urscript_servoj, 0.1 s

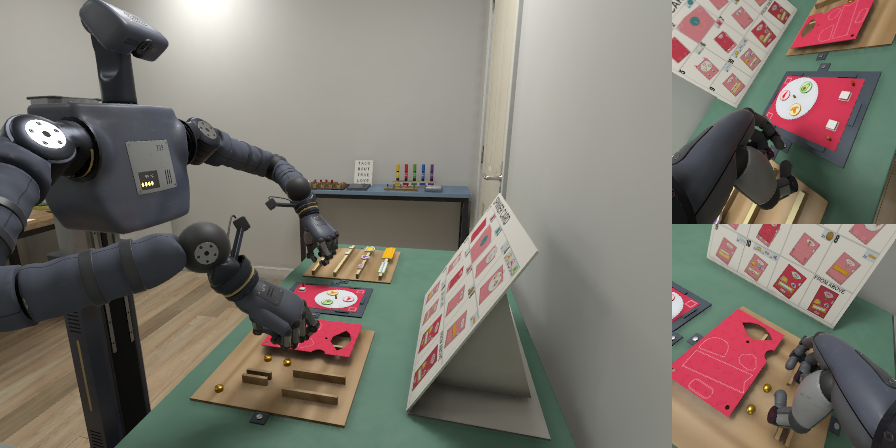R joints 38 52 -45 109 60 -62 39, 520 -182 60, -16 32 -93, 97 20 -9, 17, tips 17 25 106, 17 70 107, 7 44 75, -10 40 66, -21 39 60. L joints 37 69 -59 128 47 -52 30, 434 216 44, 1 0 -100, -85 53 -1, 7, tips 18 -31 106, 18 -63 108, 6 -43 73, -10 -41 64, -21 -39 58. Torso joints 677. Camera 798 -727 412, -31 92 -24, 95 31 -2
servoj([0.6579, 0.9033, -0.7905, 1.8968, 1.0409, -1.0788, 0.6752]) # right
rq_move(210) # right
set_thumb([0.017, 0.025, 0.106]) # right
set_index([0.017, 0.070, 0.107]) # right
set_middle([0.007, 0.044, 0.075]) # right
set_ring([-0.010, 0.040, 0.066]) # right
set_little([-0.021, 0.039, 0.060]) # right
servoj([0.6469, 1.1961, -1.0235, 2.2316, 0.8180, -0.9090, 0.5164]) # left
rq_move(236) # left
set_thumb([0.018, -0.031, 0.106]) # left
set_index([0.018, -0.063, 0.108]) # left
set_middle([0.006, -0.043, 0.073]) # left
set_ring([-0.010, -0.041, 0.064]) # left
set_little([-0.021, -0.039, 0.058]) # left
set_torso([0.677])

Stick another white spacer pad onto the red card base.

servoj([0.6584, 0.9022, -0.7913, 1.8973, 1.0387, -1.0803, 0.6766]) # right
rq_move(209) # right
set_thumb([0.018, 0.024, 0.106]) # right
set_index([0.017, 0.069, 0.107]) # right
servoj([0.7181, 1.3213, -1.0819, 2.1000, 1.2365, -0.7137, -0.0121]) # left
set_index([0.018, -0.063, 0.107]) # left
set_middle([0.006, -0.044, 0.074]) # left
set_ring([-0.010, -0.040, 0.065]) # left
set_little([-0.021, -0.039, 0.060]) # left
